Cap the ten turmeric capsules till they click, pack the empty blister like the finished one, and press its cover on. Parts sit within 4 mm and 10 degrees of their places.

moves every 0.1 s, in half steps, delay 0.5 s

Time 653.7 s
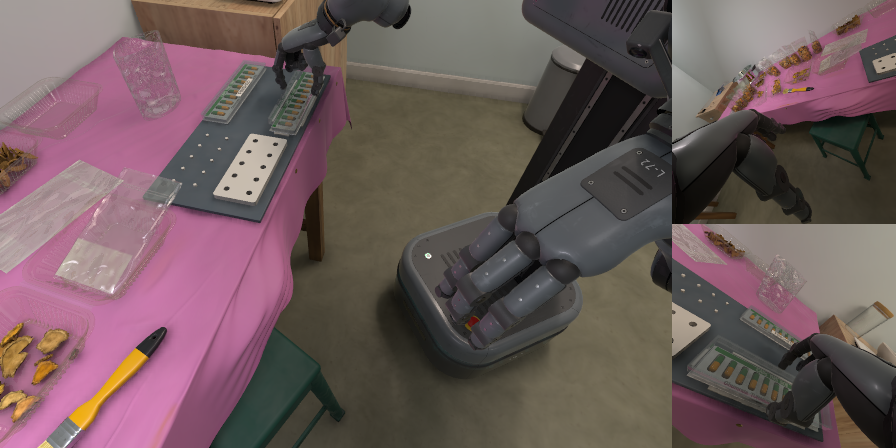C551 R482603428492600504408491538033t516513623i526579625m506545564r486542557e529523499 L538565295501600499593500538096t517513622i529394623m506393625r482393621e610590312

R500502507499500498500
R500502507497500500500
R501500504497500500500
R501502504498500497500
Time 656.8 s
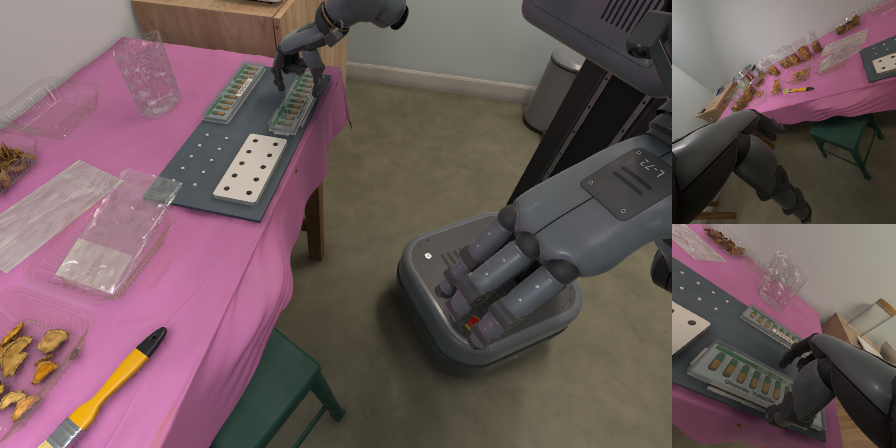C551 R481602429496600500408496538038t516509623i527583625m506544574r487540566e530520500 L538565294501600499593500538096t517513622i529394623m506393625r482393621e610590312

hold
hold
hold
R500506503
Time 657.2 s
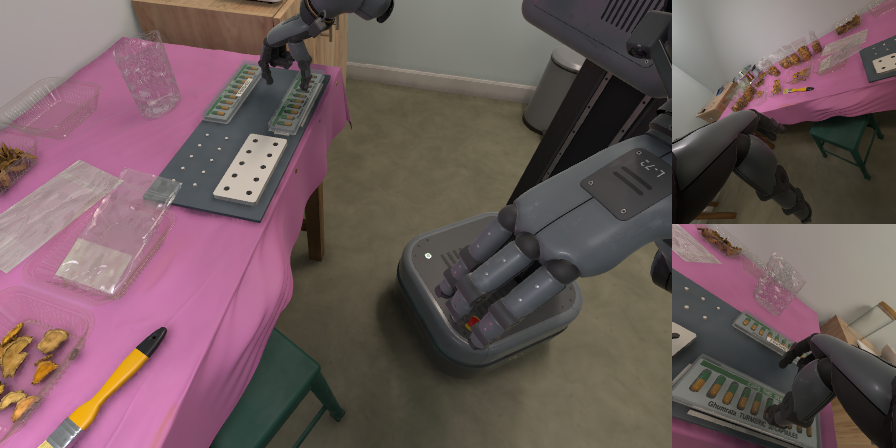C551 R473602432498600501408498538038t516509623i527583625m506544575r487540566e530519500 L538565294501600499593500538096t517513622i529394623m506393625r482393621e610590312

R497512502
R498516501
R500518500
R503524500t501501500
R503532500
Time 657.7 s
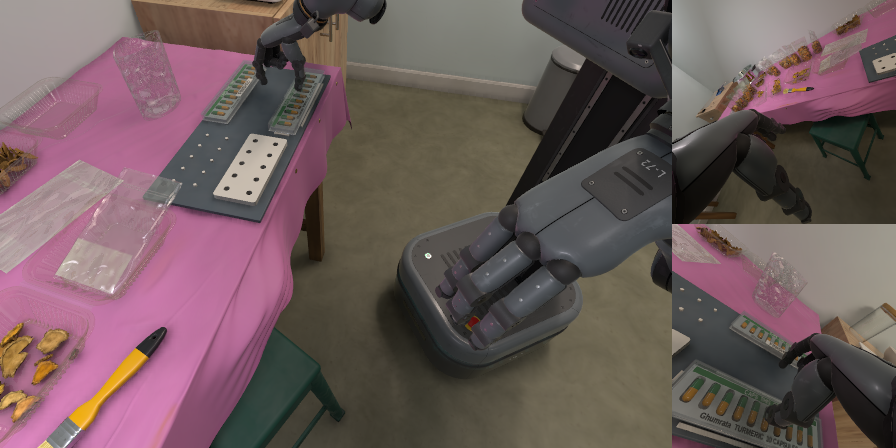C551 R472602432497600501407497537038t516509623i527583625m506544575r487540566e530520500 L538565294501600499593500538096t517513622i529394623m506393625r482393621e610590312

Rt502501501
R502530503t503501501
hold
Rt504501501
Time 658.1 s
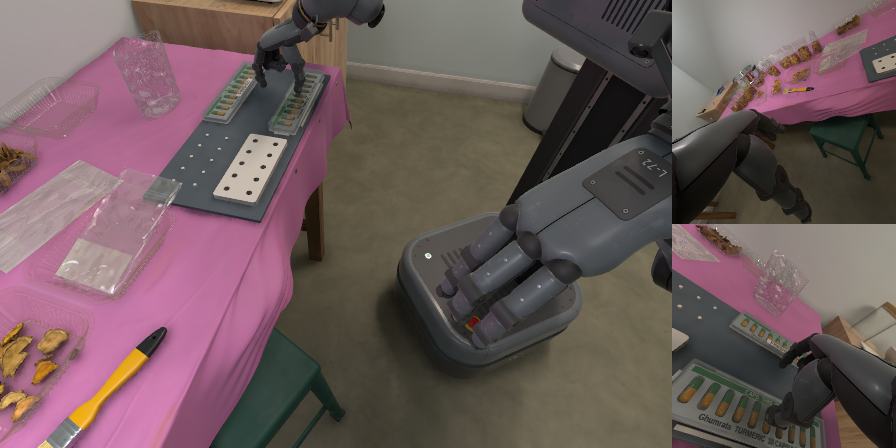C551 R471604432497600500407497537038t515508623i527583625m506544575r487540566e530521500 L538564294500600499593500538096t517513622i529394623m506393625r482393621e610590312

R502528503
R502518503t505501502
R502504503
R501486502
